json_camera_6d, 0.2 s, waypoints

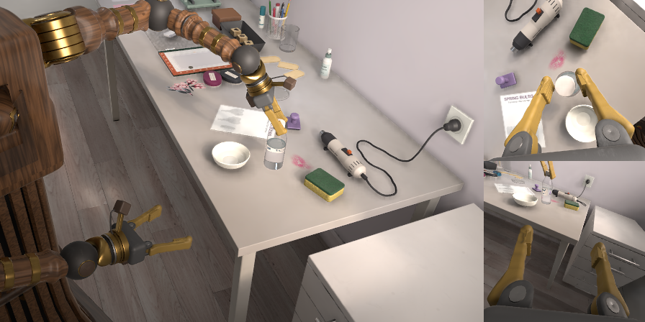R -154 142 1036, 73 -21 65, 65 52 -56, 100. L 105 -101 1304, 46 73 51, -10 61 -78, 39. Camera 865, 8 -78 -62
{"right": {"position": [-0.154, 0.142, 1.036], "rotation": [0.216, -0.830, -0.515, 0.647, 0.517, -0.561], "gripper": 0.100}, "left": {"position": [0.105, -0.101, 1.304], "rotation": [0.884, -0.307, -0.354, -0.101, 0.613, -0.784], "gripper": 0.039}}

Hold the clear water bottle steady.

{"right": {"position": [-0.154, 0.142, 1.035], "rotation": [0.215, -0.830, -0.515, 0.646, 0.517, -0.562], "gripper": 0.100}, "left": {"position": [0.105, -0.101, 1.304], "rotation": [0.884, -0.307, -0.354, -0.101, 0.613, -0.784], "gripper": 0.024}}
